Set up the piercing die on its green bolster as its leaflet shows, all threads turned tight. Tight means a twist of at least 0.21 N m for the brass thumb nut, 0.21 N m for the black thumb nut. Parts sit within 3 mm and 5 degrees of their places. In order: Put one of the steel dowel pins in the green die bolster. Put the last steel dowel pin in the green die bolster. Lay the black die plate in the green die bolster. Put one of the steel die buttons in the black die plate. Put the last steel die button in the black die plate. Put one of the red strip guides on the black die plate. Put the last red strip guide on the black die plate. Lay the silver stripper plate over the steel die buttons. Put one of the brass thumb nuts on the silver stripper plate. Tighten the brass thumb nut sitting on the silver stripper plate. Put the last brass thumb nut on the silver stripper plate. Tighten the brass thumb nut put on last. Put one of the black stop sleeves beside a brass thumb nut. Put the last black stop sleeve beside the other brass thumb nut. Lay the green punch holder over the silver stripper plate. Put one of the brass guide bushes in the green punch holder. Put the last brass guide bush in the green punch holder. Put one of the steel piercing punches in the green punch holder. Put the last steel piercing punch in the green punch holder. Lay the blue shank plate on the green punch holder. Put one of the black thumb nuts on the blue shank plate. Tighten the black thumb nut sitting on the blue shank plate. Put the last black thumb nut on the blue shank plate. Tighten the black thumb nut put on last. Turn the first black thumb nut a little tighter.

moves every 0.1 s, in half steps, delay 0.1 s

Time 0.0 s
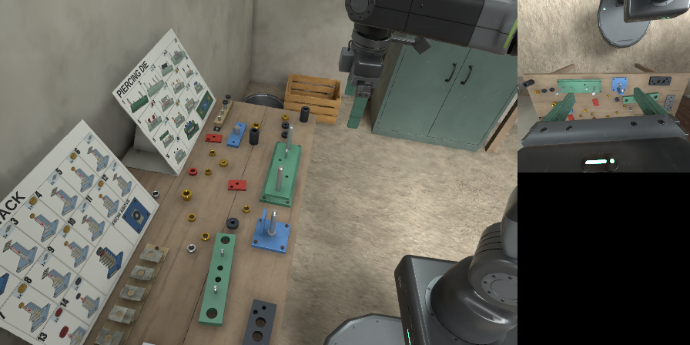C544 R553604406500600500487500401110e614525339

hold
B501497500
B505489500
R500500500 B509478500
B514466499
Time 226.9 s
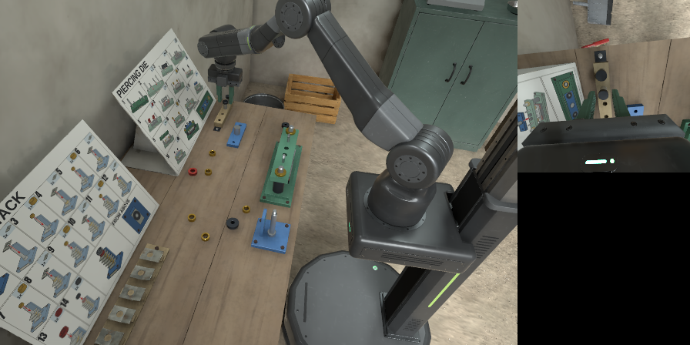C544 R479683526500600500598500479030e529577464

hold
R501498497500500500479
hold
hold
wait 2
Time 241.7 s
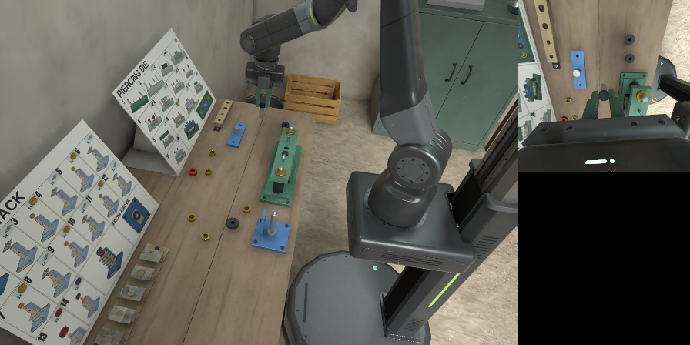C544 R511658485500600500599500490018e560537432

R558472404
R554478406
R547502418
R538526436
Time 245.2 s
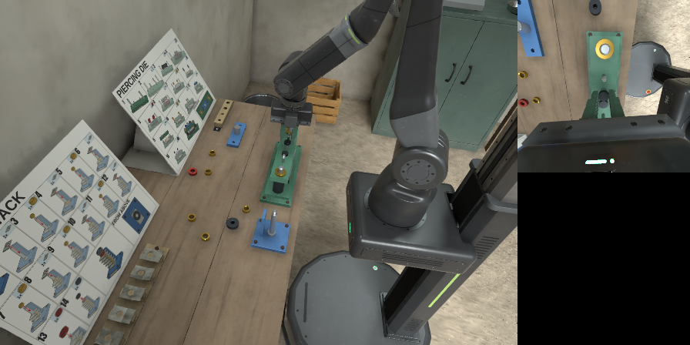C544 R530668453501600499599499490018e567532420

R500510500500488500500
R502508499500478500500
R502506499500470500500
R502504499500464500500
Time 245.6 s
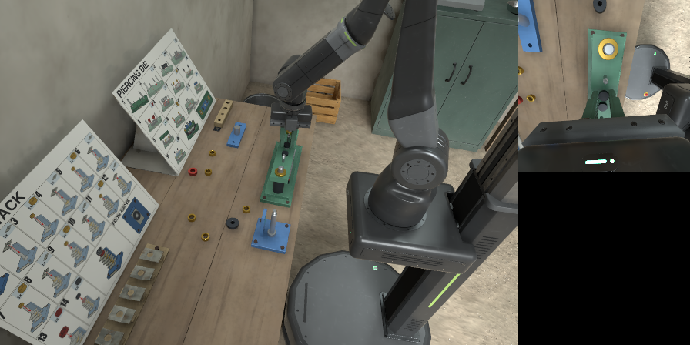C544 R529670453501600499600499499018e565533421

R500504500500462500500
R500506500500464500500
R500506500500464500500
R502504499501472502500
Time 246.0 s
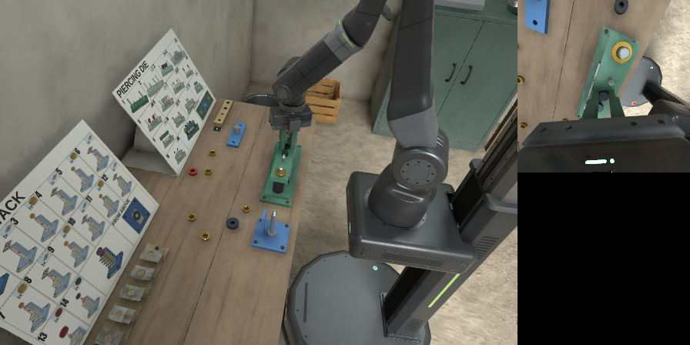C544 R529671453502600499597499526018e563533421

hold
R502500499500498500500
hold
R500500500500500500510
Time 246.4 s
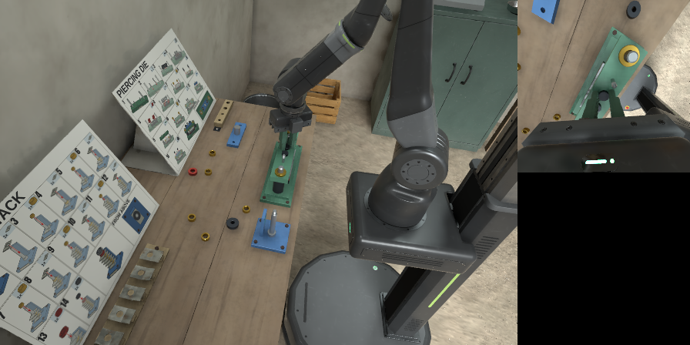C544 R529672453501600500593499538018e563533421

R500502500500500500508
hold
hold
hold
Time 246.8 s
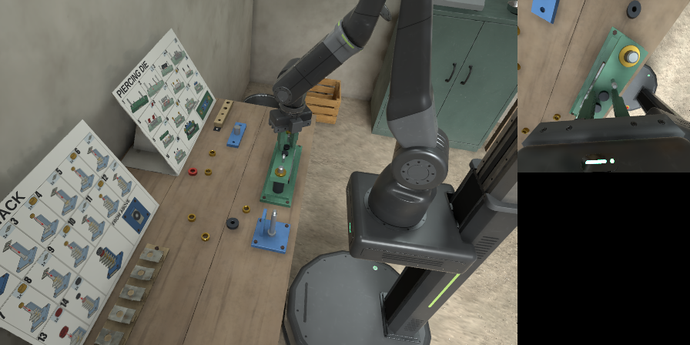C544 R529672453501600500593499538029e563533422

R502490499
R502476499
R492460510500504500500
R477450524500510500524
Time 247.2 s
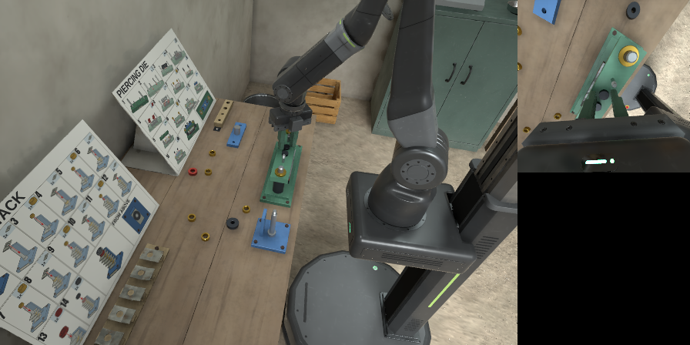C544 R529671453501600500593499538026e565532421

R460462542500518500500
R445484556500526500500
R436508567500528500500
R432524569501530502500
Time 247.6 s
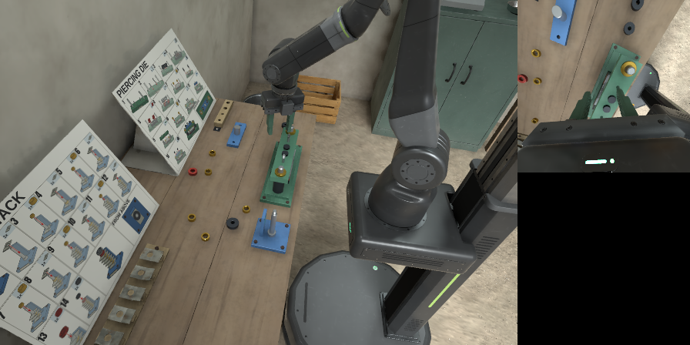C544 R521662462501600499597499525051e565533423

R434530568503530501500
R434530568503530501500
R434530568501528502500
R435532569501528502500
